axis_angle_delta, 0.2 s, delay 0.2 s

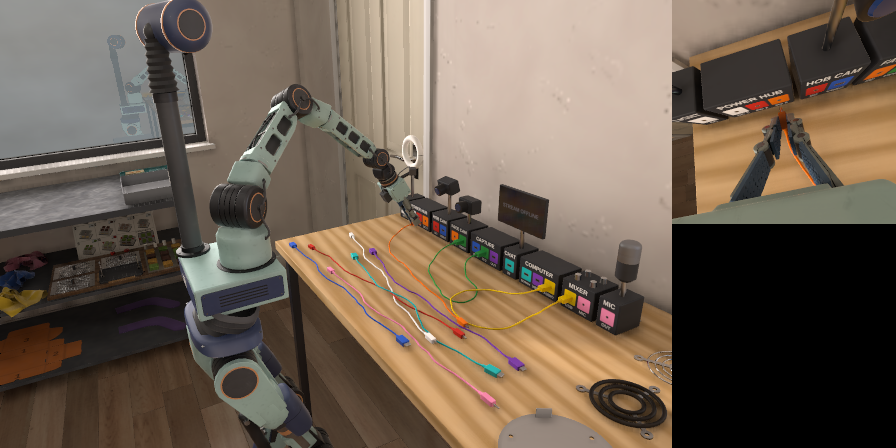R 683 231 52, 50 0 -86, -1 -100 0, 12. Base. Camera -215 -1141 685, 37 85 -36, 90 -42 -6

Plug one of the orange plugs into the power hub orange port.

position: 1.2 -0.2 0.1; rotation: -0.21 0.98 -0.03 0.1; gripper: 0.0
